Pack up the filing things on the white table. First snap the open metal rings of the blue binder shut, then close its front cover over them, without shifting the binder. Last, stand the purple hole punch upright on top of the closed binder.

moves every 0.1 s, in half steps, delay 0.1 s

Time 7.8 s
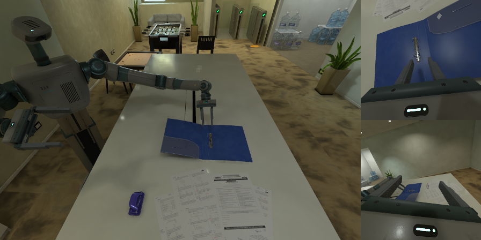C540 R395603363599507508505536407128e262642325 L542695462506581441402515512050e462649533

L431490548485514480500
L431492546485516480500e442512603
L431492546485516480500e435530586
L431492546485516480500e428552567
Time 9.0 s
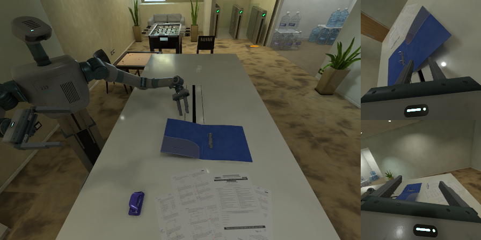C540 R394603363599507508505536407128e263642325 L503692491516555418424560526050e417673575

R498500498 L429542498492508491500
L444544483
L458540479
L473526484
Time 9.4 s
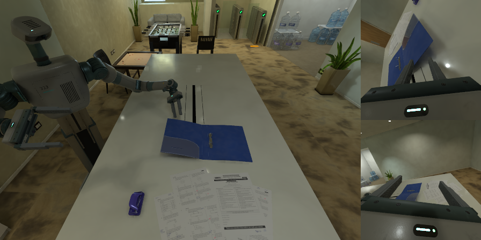C540 R395603363599507508505537407128e263642325 L492699491516551416429565526050e404680576

hold
hold
hold
hold
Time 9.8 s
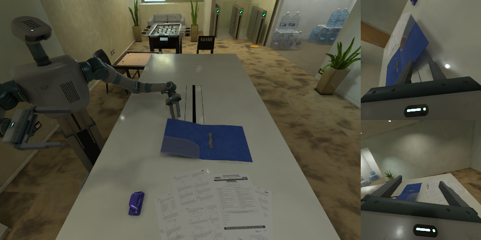C540 R395603363599507508505536407128e263642325 L490701490515551415428565526050e401683576

hold
hold
L496496501
L494496501
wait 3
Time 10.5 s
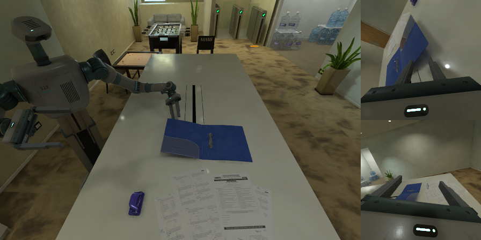C540 R394603363599507508505536407128e263642325 L490701490515551415428565526050e401683576

hold
L496498488
L496496476
L493496457
L495492446500500502500
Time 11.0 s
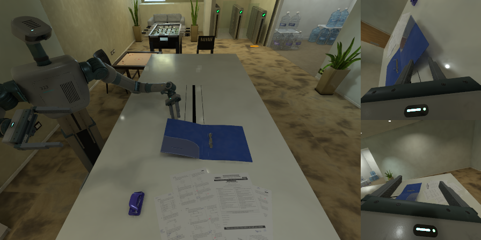C540 R394603363599507508505536407128e263642325 L489701487515551415428565526050e401683575

L514474447501494508500
L535452456503488518500
L558430468502482526500
L574420480503478530500
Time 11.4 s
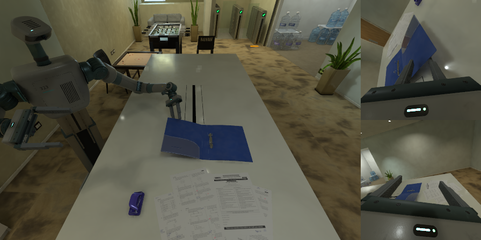C540 R394603363599507508505537407128e263642325 L492697479515553416424560524050e407682573

L585418488501478532500
L590420491501478532500
L596426494501478532500
L603434495499478531500
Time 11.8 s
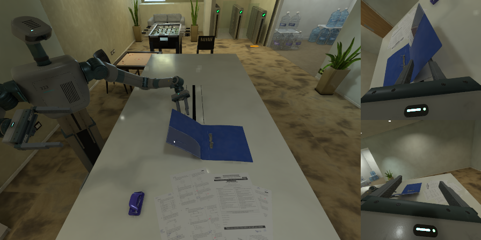C540 R395603363599507508505536407128e263642325 L506685477515556419412545515050e423672572

L609446494499480531500
L613458496497480531500e593432450
L611470496495476531500e584446442
L603482495491474532500e569460440
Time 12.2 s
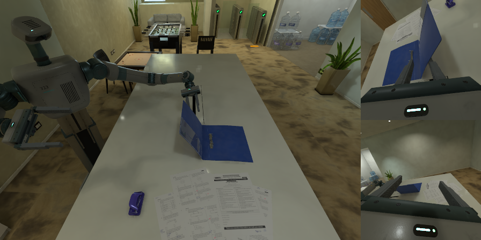C540 R395603363599507508505536407128e263642325 L524677476513558420404528505050e439659567

L578492491489470532500
L553498491489468532500
L537500490489466530500
L533498489487464531500
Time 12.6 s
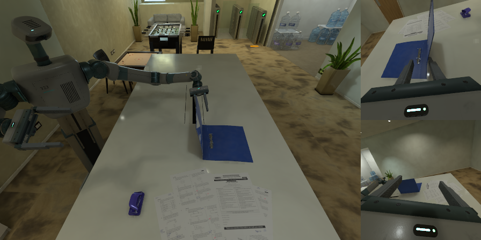C540 R395603363599507508505536407128e263642325 L537676474515556419401509488050e448654559

L544496487484462529500
L556494485484462529500
L570496484484462529500
L577496485484464529500
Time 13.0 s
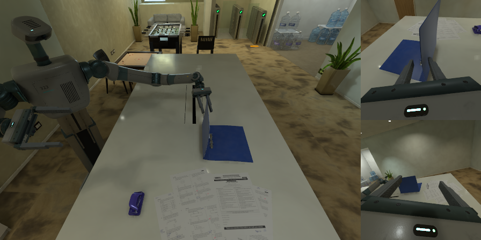C540 R394603363599507508505536407128e262642325 L545676472523553418406491468050e450655555

L577502485484464529500
L575504488484464527500
L573510490484462527500
L571514490482462525500
